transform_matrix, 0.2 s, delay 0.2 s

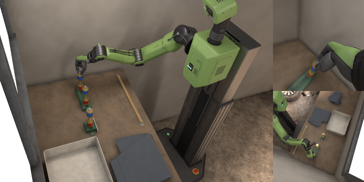R 559 -432 976, 22 6 -97, 27 -96 1, 3, tips 13 34 124, 17 59 125, 7 45 63, -10 43 55. Base. Camera 971 685 2109, -41 -55 -73, -86 50 11
matrix: 0.937 0.270 0.223 0.559 0.264 -0.963 0.056 -0.432 0.230 0.007 -0.973 0.976; gripper: 0.003; thumb: 0.013 0.034 0.124; index: 0.017 0.059 0.125; middle: 0.007 0.045 0.063; ring: -0.010 0.043 0.055
base: 0.000 0.000 0.000

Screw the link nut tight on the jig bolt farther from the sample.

matrix: 0.942 0.229 0.243 0.555 0.221 -0.973 0.061 -0.433 0.251 -0.004 -0.968 0.972; gripper: 0.000; thumb: 0.030 0.074 0.102; index: 0.024 0.025 0.106; middle: 0.007 0.045 0.062
